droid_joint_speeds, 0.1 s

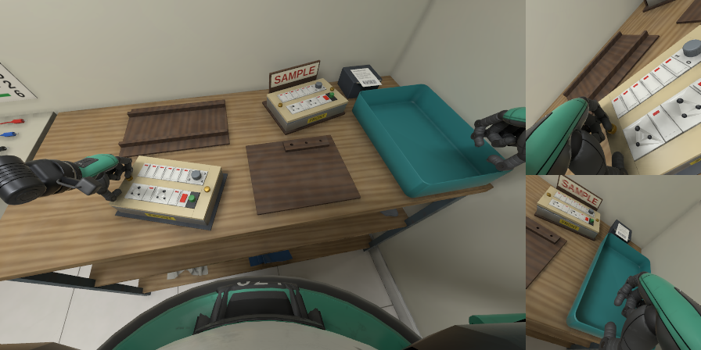R joints 76 119 -79 127 88 -46 11, 355 -457 205, -2 1 -100, 100 0 -2, 14, tips 17 26 107, 17 68 108, 6 43 74, -10 40 66, -22 39 60. L joints 60 96 -88 123 48 -28 40, 399 355 56, 2 -1 -100, -98 19 -2, 21, tips 16 -20 107, 17 -69 106, 6 -44 74, -10 -40 66, -21 -39 59. Torso joints 333. Base. Head -2 53. Camera 107 -4 528, 55 -2 -84, -3 -100 0

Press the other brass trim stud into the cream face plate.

[0.01, 0.06, -0.02, 0.02, 0.04, 0.03, -0.05, 0.85, 0.000, 0.000, 0.000, 0.000, 0.000, 0.000, 0.000, 0.000, 0.000, 0.000, 0.000, 0.000, 0.000, 0.000, 0.000, 0.17, 0.31, 0.33, 0.32, 0.64, -0.32, -0.43, 0.47, 0.005, 0.038, 0.055, 0.011, -0.037, 0.041, 0.000, 0.000, 0.000, 0.000, 0.000, 0.000, 0.000, 0.000, 0.000, 0.001, 0.000, 0.000, 0.00, 0.00, 0.00]
